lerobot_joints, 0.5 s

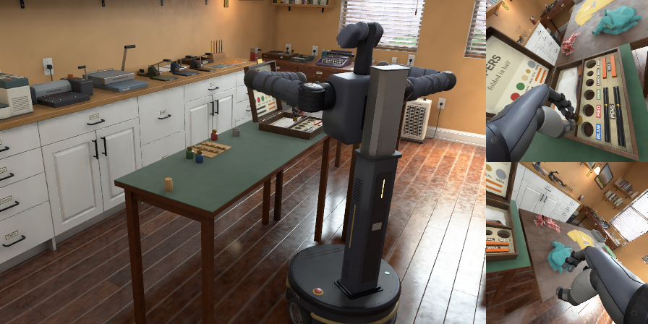R joints 121 84 -115 120 60 -62 53, 520 -399 984, 17 -3 -98, 97 -16 18, 39, tips 15 20 124, 24 74 126, 7 74 125, -10 40 66, -21 39 59. L joints 95 23 -98 99 60 -65 64, 571 -8 907, 0 1 -100, -94 35 1, 13, tips 14 -31 124, 24 -59 126, 6 -59 125, -10 -43 56, -22 -42 51. Torso joints 614. Base. Camera -1413 1160 1510, 85 -37 -37, -39 -92 3
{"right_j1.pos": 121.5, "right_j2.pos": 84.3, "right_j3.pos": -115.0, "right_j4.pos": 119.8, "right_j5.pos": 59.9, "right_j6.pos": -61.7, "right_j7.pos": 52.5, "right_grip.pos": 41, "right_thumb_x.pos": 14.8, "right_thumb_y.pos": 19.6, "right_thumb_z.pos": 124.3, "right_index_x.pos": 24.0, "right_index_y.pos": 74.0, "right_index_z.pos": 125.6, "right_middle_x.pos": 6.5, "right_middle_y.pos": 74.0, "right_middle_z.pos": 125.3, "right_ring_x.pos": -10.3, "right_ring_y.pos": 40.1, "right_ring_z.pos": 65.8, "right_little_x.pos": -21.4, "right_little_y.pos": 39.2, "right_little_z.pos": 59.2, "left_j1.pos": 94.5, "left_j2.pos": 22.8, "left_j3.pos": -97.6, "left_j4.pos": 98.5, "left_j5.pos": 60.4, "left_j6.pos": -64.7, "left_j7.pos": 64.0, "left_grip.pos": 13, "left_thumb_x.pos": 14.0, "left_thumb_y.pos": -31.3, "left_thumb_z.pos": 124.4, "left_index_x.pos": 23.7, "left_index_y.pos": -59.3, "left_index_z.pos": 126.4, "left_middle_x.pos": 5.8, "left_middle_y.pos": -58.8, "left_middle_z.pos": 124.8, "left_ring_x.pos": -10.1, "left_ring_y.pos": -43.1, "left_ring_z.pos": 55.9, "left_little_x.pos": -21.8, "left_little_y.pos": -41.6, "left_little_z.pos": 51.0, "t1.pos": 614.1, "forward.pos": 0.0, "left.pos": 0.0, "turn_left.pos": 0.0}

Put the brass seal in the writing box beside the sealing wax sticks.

{"right_j1.pos": 121.6, "right_j2.pos": 84.4, "right_j3.pos": -115.0, "right_j4.pos": 119.8, "right_j5.pos": 60.2, "right_j6.pos": -61.7, "right_j7.pos": 52.4, "right_grip.pos": 41, "right_thumb_x.pos": 15.0, "right_thumb_y.pos": 19.5, "right_thumb_z.pos": 124.3, "right_index_x.pos": 23.9, "right_index_y.pos": 73.6, "right_index_z.pos": 125.6, "right_middle_x.pos": 6.5, "right_middle_y.pos": 73.6, "right_middle_z.pos": 125.2, "right_ring_x.pos": -10.4, "right_ring_y.pos": 40.1, "right_ring_z.pos": 65.7, "right_little_x.pos": -21.6, "right_little_y.pos": 39.5, "right_little_z.pos": 58.6, "left_j1.pos": 91.7, "left_j2.pos": 8.5, "left_j3.pos": -95.7, "left_j4.pos": 75.8, "left_j5.pos": 66.5, "left_j6.pos": -57.4, "left_j7.pos": 46.9, "left_grip.pos": 0, "left_thumb_x.pos": 17.1, "left_thumb_y.pos": -45.5, "left_thumb_z.pos": 120.3, "left_index_x.pos": 21.4, "left_index_y.pos": -47.2, "left_index_z.pos": 122.3, "left_middle_x.pos": 5.8, "left_middle_y.pos": -54.0, "left_middle_z.pos": 123.1, "left_ring_x.pos": -10.3, "left_ring_y.pos": -43.4, "left_ring_z.pos": 55.7, "left_little_x.pos": -21.4, "left_little_y.pos": -41.4, "left_little_z.pos": 51.4, "t1.pos": 613.0, "forward.pos": 0.0, "left.pos": 0.0, "turn_left.pos": 0.0}
